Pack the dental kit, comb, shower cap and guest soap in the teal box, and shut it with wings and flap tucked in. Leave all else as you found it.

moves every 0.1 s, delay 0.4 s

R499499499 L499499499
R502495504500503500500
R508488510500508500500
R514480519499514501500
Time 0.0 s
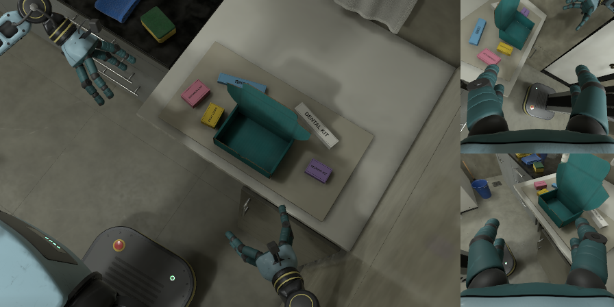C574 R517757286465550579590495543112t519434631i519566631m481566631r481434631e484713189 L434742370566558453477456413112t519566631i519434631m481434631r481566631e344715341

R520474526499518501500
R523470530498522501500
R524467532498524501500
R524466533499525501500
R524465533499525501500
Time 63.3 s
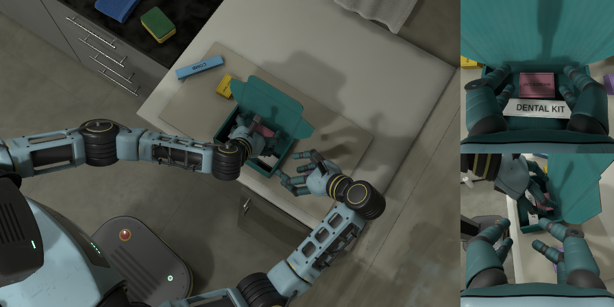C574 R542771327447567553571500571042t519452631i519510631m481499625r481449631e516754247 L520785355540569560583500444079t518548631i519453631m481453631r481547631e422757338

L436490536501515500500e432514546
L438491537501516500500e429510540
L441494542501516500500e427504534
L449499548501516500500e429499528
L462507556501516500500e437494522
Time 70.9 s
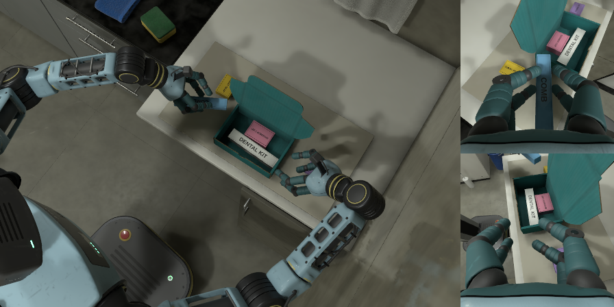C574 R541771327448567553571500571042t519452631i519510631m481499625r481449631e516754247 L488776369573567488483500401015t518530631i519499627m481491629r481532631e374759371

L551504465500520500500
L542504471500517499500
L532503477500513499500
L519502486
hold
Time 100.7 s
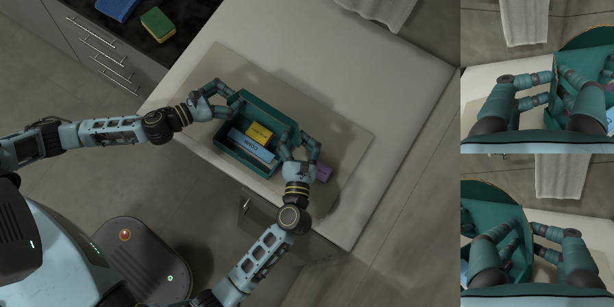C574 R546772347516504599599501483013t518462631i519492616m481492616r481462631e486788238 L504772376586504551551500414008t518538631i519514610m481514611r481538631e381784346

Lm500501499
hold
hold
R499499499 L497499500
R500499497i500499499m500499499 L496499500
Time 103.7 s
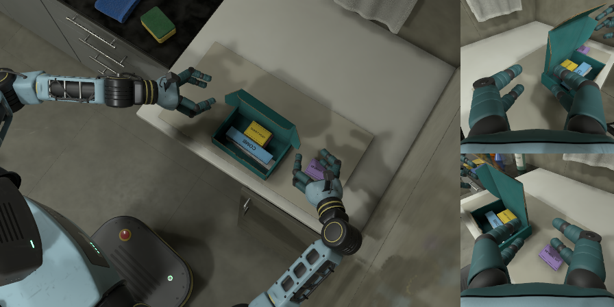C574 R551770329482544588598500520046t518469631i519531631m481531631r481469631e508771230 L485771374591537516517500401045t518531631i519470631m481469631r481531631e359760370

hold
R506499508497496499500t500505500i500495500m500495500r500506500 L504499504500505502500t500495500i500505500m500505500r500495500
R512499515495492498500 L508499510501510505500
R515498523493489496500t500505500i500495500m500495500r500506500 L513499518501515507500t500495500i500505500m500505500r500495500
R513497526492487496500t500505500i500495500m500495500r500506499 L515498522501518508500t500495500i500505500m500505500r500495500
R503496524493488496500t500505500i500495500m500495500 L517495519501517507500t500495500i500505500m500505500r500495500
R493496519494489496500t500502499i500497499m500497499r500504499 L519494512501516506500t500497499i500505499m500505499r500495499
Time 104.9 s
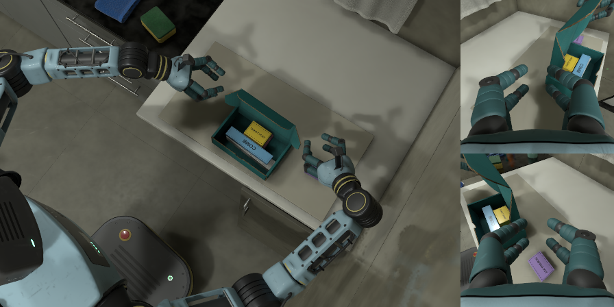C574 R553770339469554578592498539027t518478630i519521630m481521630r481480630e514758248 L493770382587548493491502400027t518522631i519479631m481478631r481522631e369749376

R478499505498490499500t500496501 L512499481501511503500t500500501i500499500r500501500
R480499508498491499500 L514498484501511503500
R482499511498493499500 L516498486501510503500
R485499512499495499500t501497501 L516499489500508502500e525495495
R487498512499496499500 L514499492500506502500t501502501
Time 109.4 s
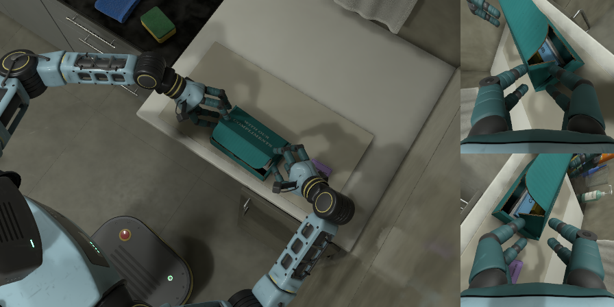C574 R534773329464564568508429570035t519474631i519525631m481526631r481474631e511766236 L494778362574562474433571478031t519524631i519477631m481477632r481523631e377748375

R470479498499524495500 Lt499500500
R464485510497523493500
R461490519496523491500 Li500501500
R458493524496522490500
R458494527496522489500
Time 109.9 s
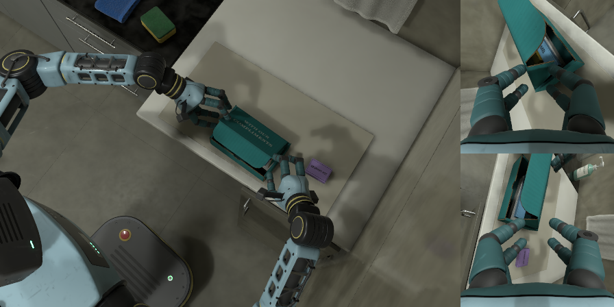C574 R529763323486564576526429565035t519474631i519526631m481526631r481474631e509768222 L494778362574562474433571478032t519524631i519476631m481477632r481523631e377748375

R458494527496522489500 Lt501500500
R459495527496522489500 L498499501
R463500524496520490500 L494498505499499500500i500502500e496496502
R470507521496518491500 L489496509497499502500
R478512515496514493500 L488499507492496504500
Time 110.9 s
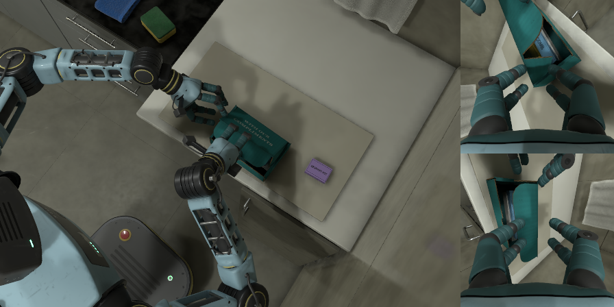C574 R503764340542569559541428556035t519474631i519526631m481526631r481474631e507768249 L491778364572563472431565469031t519524631i519477631m481476632r481523631e374747376

L495509494481489511500
L495509495481489512500
L496510495481489511500i500502500
L496510495480489511500
L495510495481489511500
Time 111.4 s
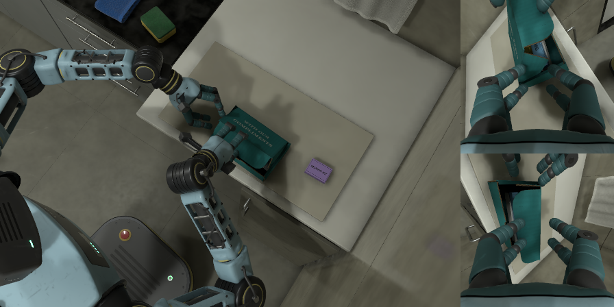C574 R503766340543570557542428556036t519474631i519526631m481526631r481474631e506769250 L489781362568565466429545446033t519524631i519475631m481476632r481523631e375748375

L495509495481489511500e504502499
L496510495482490511500e504502499
L497511494483491510500
L501512493488493507500
L504513493493496504500
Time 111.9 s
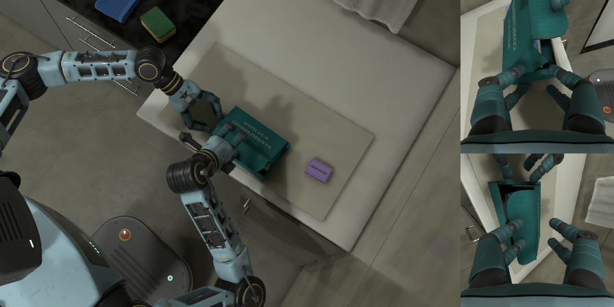C574 R503766340543570557542428556036t519474631i519526631m481526631r481474631e506769250 L487785361564565459434518427031t519524631i519477631m481476632r481523631e376750375

L505510494
L503506496
hold
Li500499500
Lt499500500
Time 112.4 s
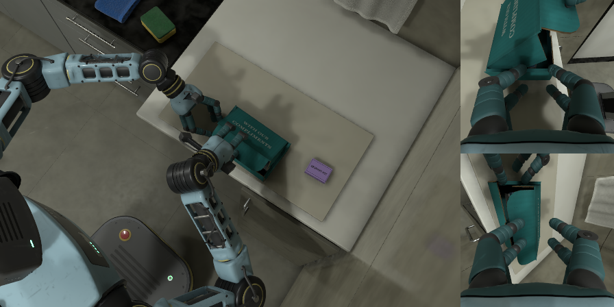C574 R503766340543570557542428556036t519474631i519526631m481526631r481474631e506769250 L488790359561564454440500420031t519524631i519477631m481476632r481523631e378751374

hold
hold
hold
R501500499
R502500499 Li500499501
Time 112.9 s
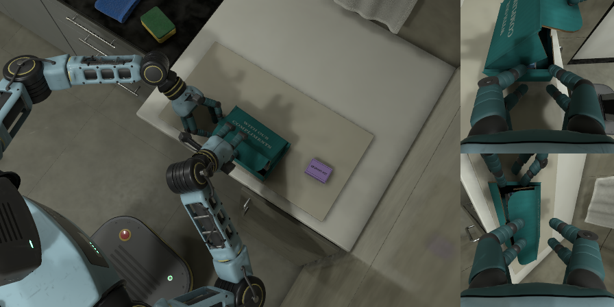C574 R503766340543570557542428556036t519474631i519526631m481526631r481474631e506769250 L488790358562564454440500420031t518524631i519477631m481476632r481523631e378752374

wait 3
Li500499501
hold
hold
Li500499501
hold
Lt501499500
hold
Rt499500499
hold
Rt499500500
Rt500500501 Li500498501
hold
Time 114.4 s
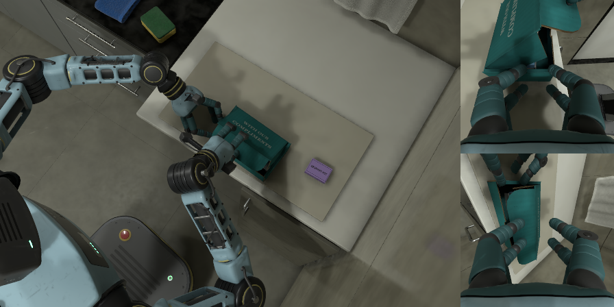C574 R503766340543570557542428556036t518474630i519526631m481526631r481474631e506769250 L488790358562564454440501420031t519524631i519477631m481476632r481523631e378752374

Rt501500500 Lt500499499
R500501499t501505500i500496500m500496500r500504500
R501507500
R502513501499500501500t500505500i500496500m500496500r500504500
R504518503t500504500i500496500m500496500r500504500 Lt500501501
R505519504499500501500t500505498i500492498m500492498r500508498
R505520504t500517493i500475490m500475490r500524490
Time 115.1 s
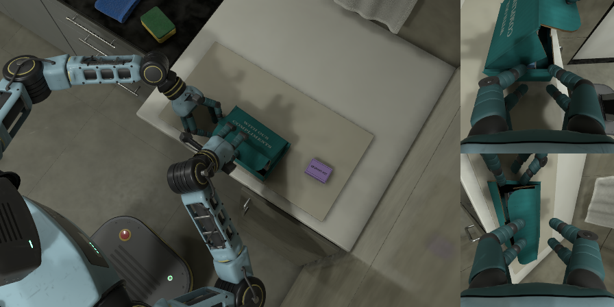C574 R503766340543570557542428556029t519478631i519523631m481524631r481477631e506769250 L488790358562564454440501420030t519523630i519477631m481476632r481523631e378752374

R504521503t500524488i500464480m500464480r500535480
R501522500501500499500t500515493i500477488m500477488r500523488
R499522498503500498500t500505500i500491497m500491497r500509497e499506484
R497522496505500496500t500501502i500498500m500497500r500503500
R496520495506500495500t500496502i500501501m500500501r500500501
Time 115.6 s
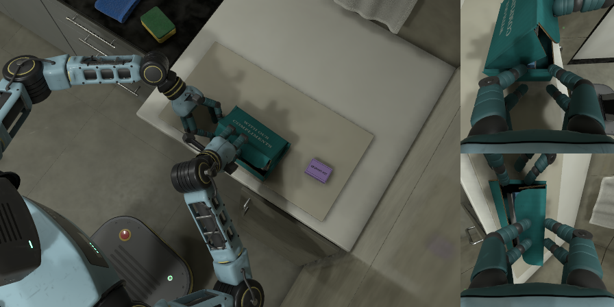C574 R504774342542571557542429557000t519494626i519505625m481505625r481495625e505771248 L488790358562564454440501420031t519524631i519476631m481476632r481523631e378752374

R497514496505500496500t500495502i500504502m500503501r500497502
R498508498t500488504i500513504m500512504r500488504 Li500501500
Rt500487504i500512504
R500502500t500488504
Rt500492502 Li500501500
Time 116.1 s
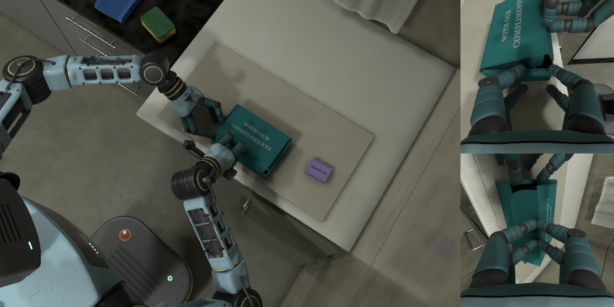C574 R504780340545566560540425553000t519492627i519506627m481507627r481493627e504774241 L488790358562564454440501420032t519524631i519475632m481476632r481523631e378752374

Rt500495502
R500500499
Rt500499500 Li500501500
Rt500501500
Rt500502499
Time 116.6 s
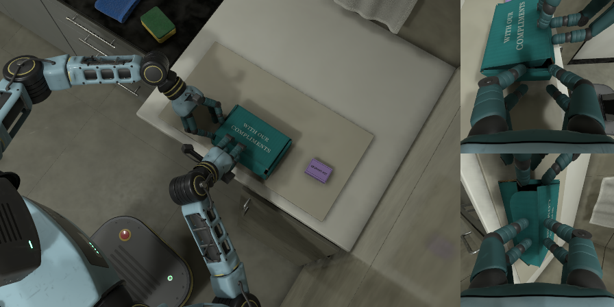C574 R503782340545565561539424552024t519478632i519518631m481518631r481482631e504774240 L488790358562564454440501420032t519524631i519476631m481476632r481523631e378752374

R500499500t500503499
Rt500504499
hold
Rt500504499 Li500502500
hold
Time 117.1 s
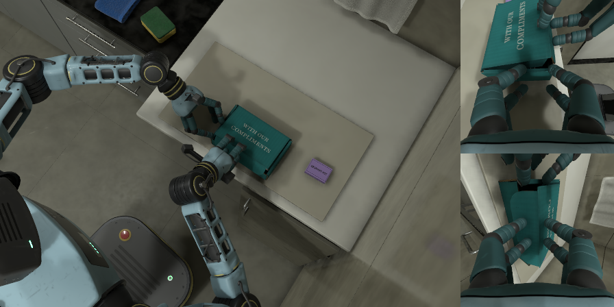C574 R503782340545565561539424552025t519477632i519518631m481518631r481482631e504774240 L488790358562564454440501420032t519524631i519476631m481476632r481523631e378752374

Rt500503500
hold
Rt500502500
R501497500500499501500
R501493501499498501500
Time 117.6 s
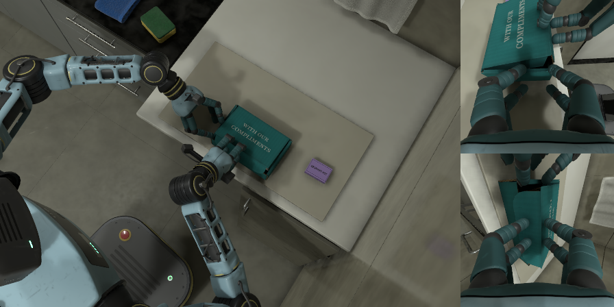C574 R503782340545565561539424552021t519481631i519518631m481518631r481482631e504774240 L488790358562564454440501420032t519524631i519476631m481476632r481523631e378752374

R502489502497497502500 Li500503499
R503486503496498502500
R503486504496498503500
R503487504496499503500 Li500503500
R502489503
hold
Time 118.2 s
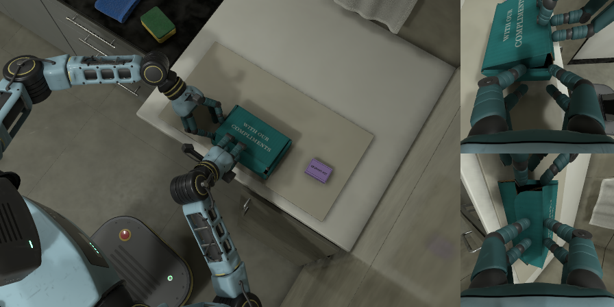C574 R503780340543567561539425554020t519482631i519518631m481518631r481482631e505773242 L488790358562564454440501420032t519524631i519476631m481476632r481523631e378752374

hold
hold
hold
R500500500 Li500504500
R501501502
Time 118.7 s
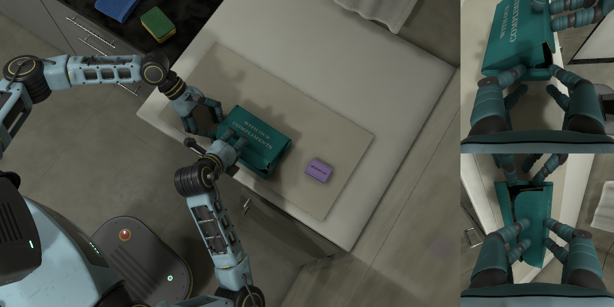C574 R504776341540570559540429558020t519482631i519518631m481518631r481482631e506771245 L488790358562564454440501420032t519524631i519476631m481476632r481523631e378752374

R502502504t500500499
R503502505
R503502505t500499500
R502502504500500500500
hold
hold
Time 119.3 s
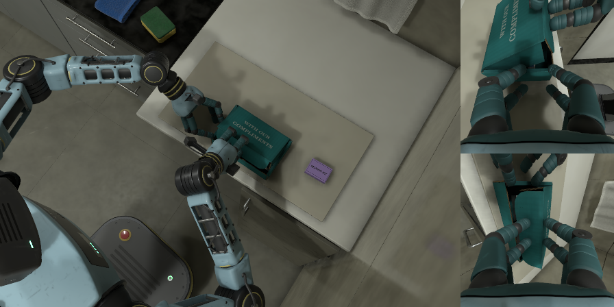C574 R505776342540571558540429558020t519482631i519518631m481518631r481482631e505771246 L488790358562564454440501420032t519524631i519476631m481476632r481523631e378752374

Rt500500501r500500501
R500500500 Li500505499
hold
hold
Rr500501500
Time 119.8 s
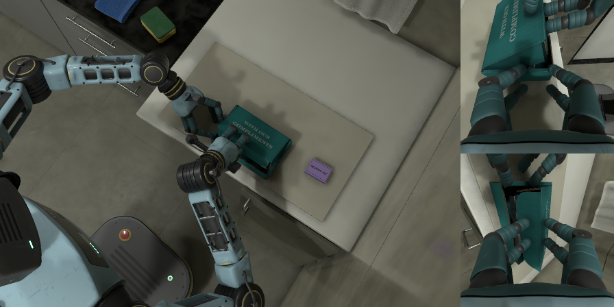C574 R505776343540571558540429558021t518481631i519518631m481518631r481481631e505771246 L488790358562564454440501420032t519524631i519476631m481476632r481523631e378752374

hold
Li500502500
R500502499
R499506498502500499500 Li500501500
R498510497503500498500t500500499
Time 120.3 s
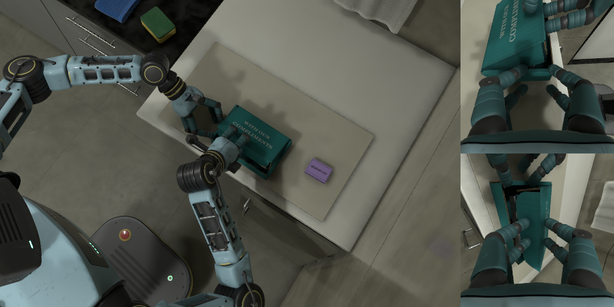C574 R505776343540571558540429558021t518481632i519518631m481518631r481481632e505771246 L488790358562564454440501420029t519524631i519478631m481476632r481523631e378752374

R498512496504500497500
R497513495504500497500r500501499
R497512495505500497500 Li500500501
R497510496504500497500
R498507497503500498500
Rt500500501r500499500 Li500499500
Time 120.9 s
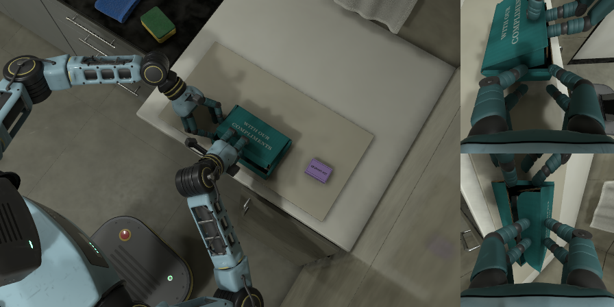C574 R505779342542568560538426556021t518482631i519518631m481518631r481482631e505773243 L488790358562564454440500420030t519524631i519478631m481476632r481523631e378752374

hold
hold
R500500500r500500501 Li500499500
Li500498501
R500501499t500488500i500510500m500510500r500488501 L499501499
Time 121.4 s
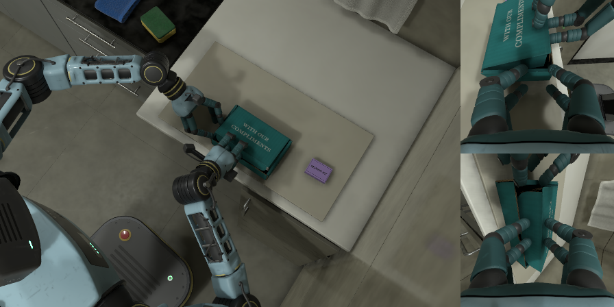C574 R504782341544564563537423553021t518481631i519519631m481519631r481482630e504774239 L488790358562564454440501420030t519524631i519478631m481476632r481523631e378752374

R500502497499500501500t500486500r500486500 L498500500
R499503495t500487499r500486500 L496498501
R499505494498500501500t500492500r500495500 L495497502
R498506493498500501500t500492500r500501500 L495495503i500498500
R498505493498500501500t500499500r500503500 L495494503
R498505495498500501500t500503500 L494493502i500500499
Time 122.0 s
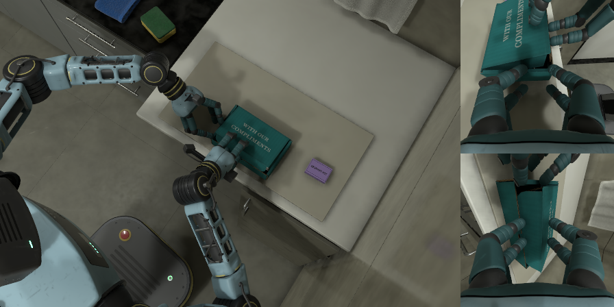C574 R504782341543565563537424553037t519474630i519527631m481527631r481470631e504774239 L488790358562564454440500420030t519524631i519477631m481476632r481523631e378752374

R499506496498500501500t500504501 L494493502i500501500
R499507498498500501500i500499500m500499500 L494494502
R500507498498500502500 L494494502
R500508499498500502500t500501500 L494494502
R500508499498500502500m500498500 L494494502
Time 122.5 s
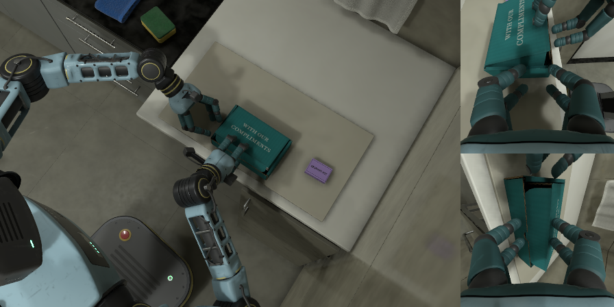C574 R503785339542567561538426555044t519470631i519530631m481530631r481471631e504775238 L486788360561564454440500420032t519524631i519476631m481476632r481523631e376751374

R499508499498500501500i500498500 L494494502
R500510499 L495495502
R500511500498500501500i500496500 L495496502
R500513500i500495500m500494500 L495496502
R501499500499500501500i500493500m500492499 L501501500
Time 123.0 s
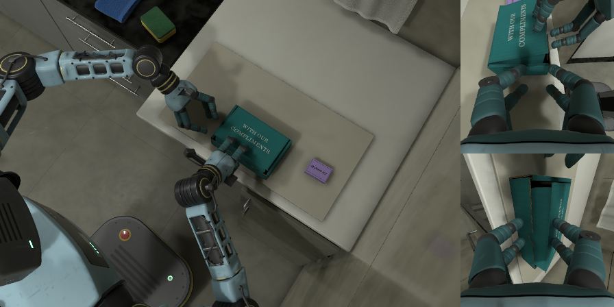C574 R503787338541569560539427556043t519471631i519531631m481531631r481471631e504775237 L484786361561564454440500420031t519524631i519477631m481476632r481523631e374750375

R501498501i500491500m500490499
Ri500489500m500488499 L504503499
Ri500490499m500489499
Ri500491499
Rm500491499
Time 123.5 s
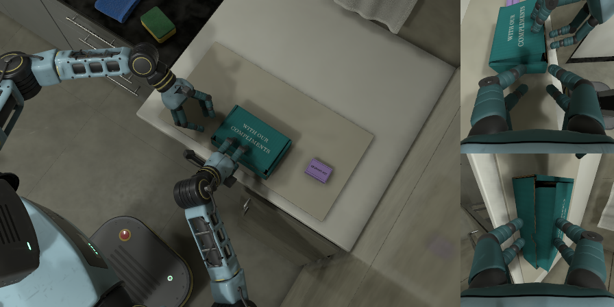C574 R503787338541569560539427556045t519471631i519533632m481533631r481471631e503775237 L483785361561564454440500420031t519524631i519477631m481476632r481523631e373750375

Ri500492499
R499501499498500501500t500506499i500497499m500497499r500506499 L502501499
R498498499t500506500i500499500m500499500r500506500 L507504497500498500500
R498495500499501500500t500505500m500499500r500505500 L512507496
R498492501500501499500t500504500i500499500m500499500r500505500 L515509494500497500500
R499490502501501498500t500503499i500493499m500494499r500505499 L514509494500497500500
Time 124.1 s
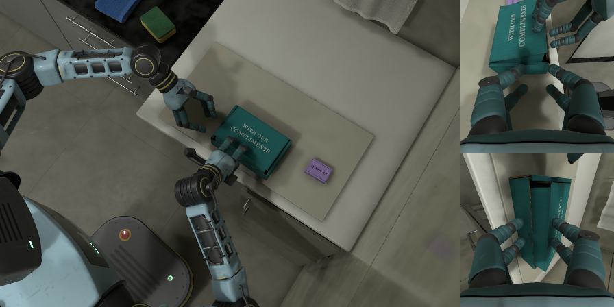C574 R503786339541569560540428557040t519473631i519529631m481530631r481472631e504775238 L483785361561564454440500420031t519524631i519477631m481476632r481523631e374750375

R500490503502500498500t500506498i500488497m500489497r500509497 L512510494
R501492503503500498500t500507498i500488497m500488497r500510497 L508508495
Rt500499501i500498501m500498501r500499501
Ri500500502m500499502 L502503498
hold
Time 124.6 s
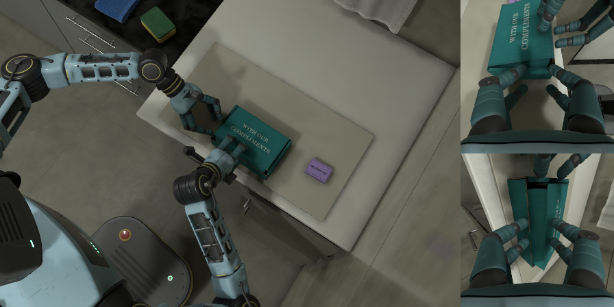C574 R503784339542569559540428557028t519481630i519525631m481525630r481481630e504775240 L488789359563564456442500418031t519524631i519477631m481476632r481523631e378751374

Li500499500
Ri500499500
hold
Lt499499499
hold
L500502499
hold
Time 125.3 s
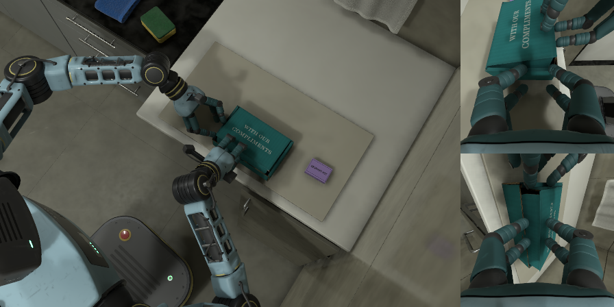C574 R503783340543567560539426555024t519480631i519520631m481520631r481480631e504774240 L490790359563564456443500418030t519524631i519477631m481476632r481523631e379752373

hold
Li500498500
Li500498501
Lt499500501
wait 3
R502499500
R504497501
R505494502499500500500 Li500497501
R505492502498500501500
R504489502497500502500
R504487503497500502500 L500502499
R504484504497500502500
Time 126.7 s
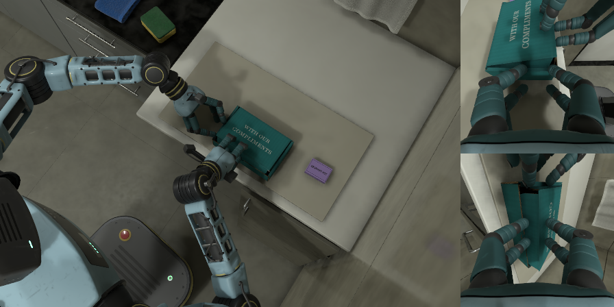C574 R504782340543567560539426555024t519480631i519520631m481520631r481480631e504774240 L490790359563564456443500418030t518523631i519477631m481476632r481523631e379752373

R504482505497500502500
R505480506t500501500r500501500 Lt500501500
R505480507498500501500
R505482507
R505483506 Li500499500
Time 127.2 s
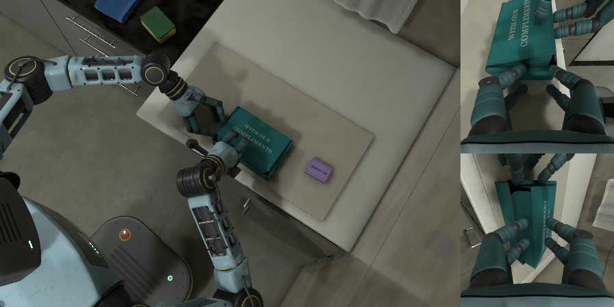C574 R506777341541571557540430558025t519479631i519520631m481520631r481479631e505772245 L490790359563564456443500418031t518523631i519476632m481476632r481523631e379752373

R504489504t500502500
L499502499
R501498501t500502499 Li500499500
Rt500501499
hold
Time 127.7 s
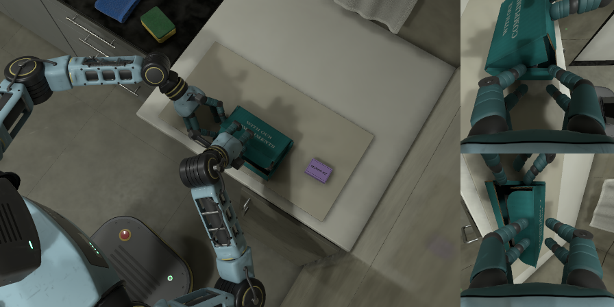C574 R507770344540573556541431560025t519480631i519520631m481520631r481480631e506769250 L490790359563564456443500418031t519523631i519476631m481476632r481523631e379752373

hold
R501496502
R501491503
R500486499t500499501 Li500500499
R498485491
R495491478501500500500
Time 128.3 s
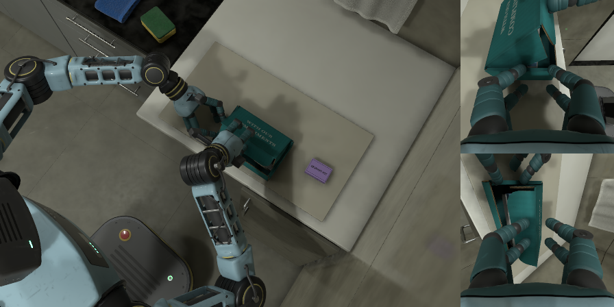C574 R508769344540572556541431560023t519481630i519520631m481520631r481480631e506769251 L490790359563564456443500418031t519523631i519476631m481476632r481523631e379752373

R494500465502500499500 Li500500501
R495513457502499498500e505508454
R498524454502499497500e504507442 Li500500501
R501533456501498497500
R504539459501498497500 Li500501500
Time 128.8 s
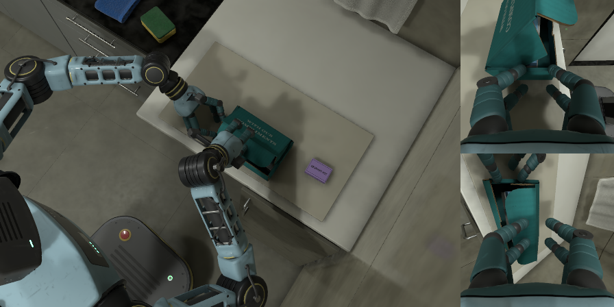C574 R506766338540571557541430559024t519480631i519520631m481520631r481480631e507768249 L490790359563564456443500418031t519524631i519476631m481476632r481523631e379752373

R506541467501498497500
R508542474501498497500
R508538481
R507532486500499498500
R504521492
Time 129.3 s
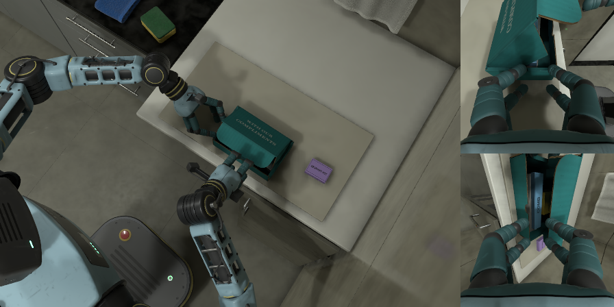C574 R508779322542568560536427558024t519480631i519520631m481520631r481480631e507770224 L490790359563564456443500418031t519524631i519476631m481476632r481523631e379752373

R502511496
hold
R500501499
hold
hold
